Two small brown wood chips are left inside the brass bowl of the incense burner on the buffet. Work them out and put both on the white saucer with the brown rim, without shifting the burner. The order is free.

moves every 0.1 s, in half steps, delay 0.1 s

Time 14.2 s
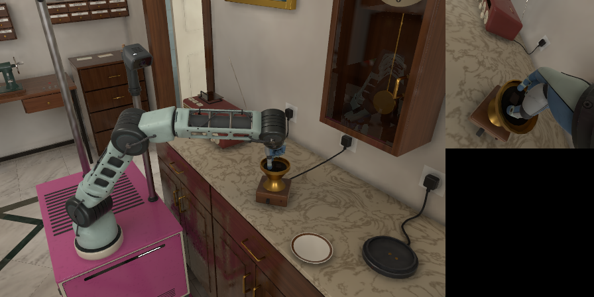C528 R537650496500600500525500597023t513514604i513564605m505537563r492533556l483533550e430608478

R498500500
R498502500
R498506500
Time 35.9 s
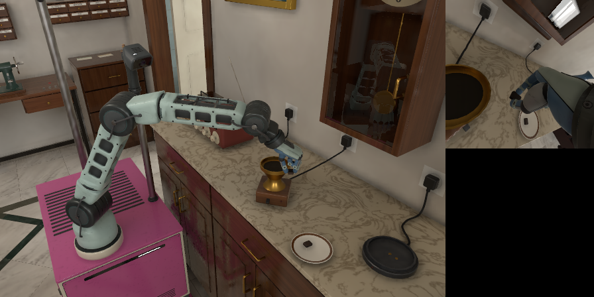C528 R550643470501600500600499498005t513527604i513553605m506538553r492534548l482535543e421600490

R523514406500482500500
R523516406500482500500
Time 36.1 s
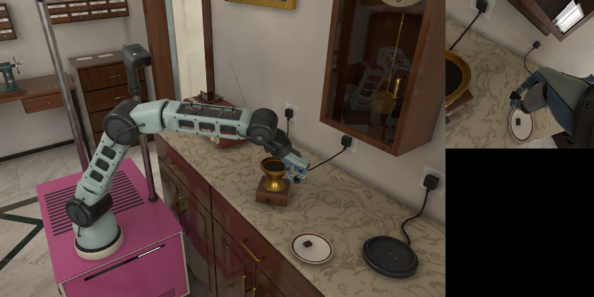C528 R553645460501600500600499505005t513527604i513553605m506538553r492535548l482535543e426604483

R524522408500482500500
R523530414500482500500
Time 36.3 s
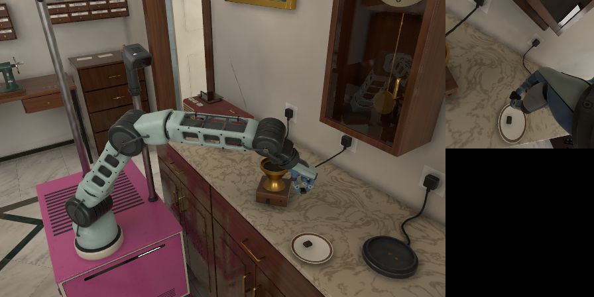C528 R556647449501600500599499512005t513527604i513553605m506538553r491535547l482535543e431610475

R520544419500482500500
R518558430500482500500
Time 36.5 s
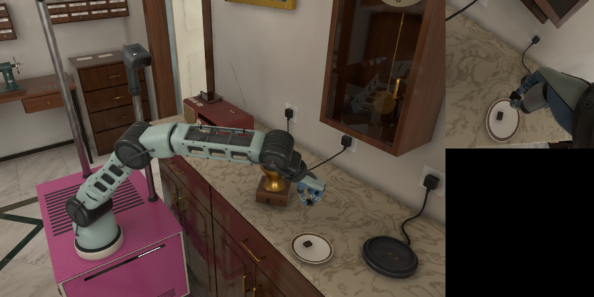C528 R559651440501600500598499519005t513527604i513553605m506538553r491535547l482535543e437618468

R513570443500482500500
R508574463500482500500
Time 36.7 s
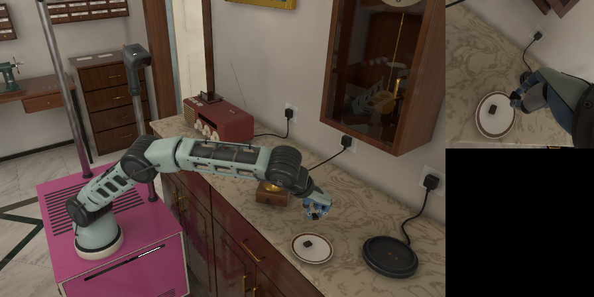C528 R561657431500600500597500526005t513527604i513553605m506538553r491535547l482535543e441625462

R505568476500484498500
R504560489500484500500
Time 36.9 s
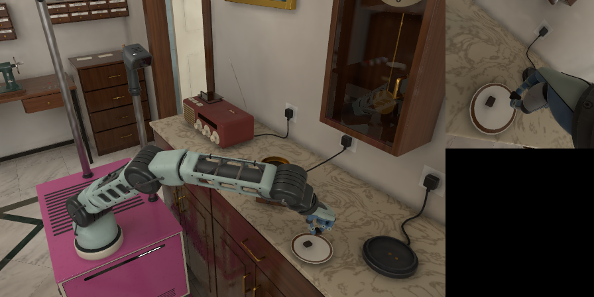C528 R562666427500600500594500533005t513527604i513553605m506538553r491535547l482535543e443631457

R499542496500488500500
R498530499500490500500
